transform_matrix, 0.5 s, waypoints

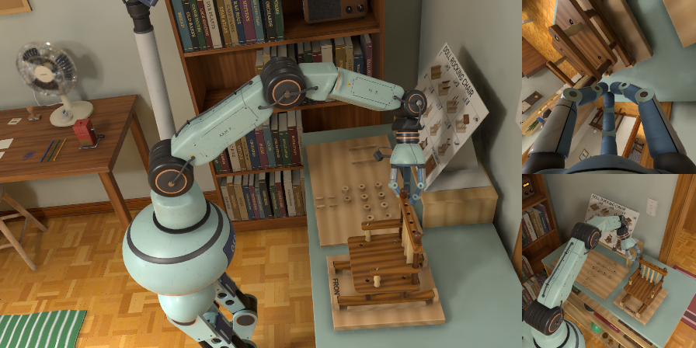R 608 -40 213, -9 -59 -80, 93 25 -29, 4, tips 0 -10 147, 9 5 146, -9 5 147. Base. Camera 379 -1042 1165, -11 77 -63, 99 2 -15
matrix: -0.367 0.926 -0.091 0.608 0.771 0.248 -0.586 -0.040 -0.520 -0.285 -0.805 0.213; gripper: 0.004; thumb: 0.000 -0.010 0.147; index: 0.009 0.005 0.146; middle: -0.009 0.005 0.147
base: 0.000 0.000 0.000

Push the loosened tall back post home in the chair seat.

matrix: -0.120 0.986 -0.118 0.630 0.958 0.084 -0.273 -0.062 -0.259 -0.146 -0.955 0.281; index: 0.009 0.005 0.147; middle: -0.010 0.005 0.147
